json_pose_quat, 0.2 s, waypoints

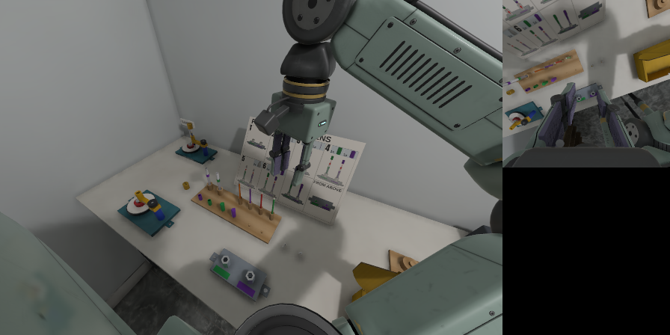R 496 99 1117, 0 0 -100, -41 -91 0, 36. Base. Camera 231 41 1344, 67 37 -64, 48 -88 0
{"arm": {"position": [0.496, 0.099, 1.117], "rotation": [0.001, -0.978, 0.207, 0.000], "gripper": 0.036}, "base": [0.000, 0.000, 0.000]}

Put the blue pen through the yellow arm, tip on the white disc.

{"arm": {"position": [0.509, 0.043, 1.118], "rotation": [0.001, -0.985, 0.173, 0.000]}}
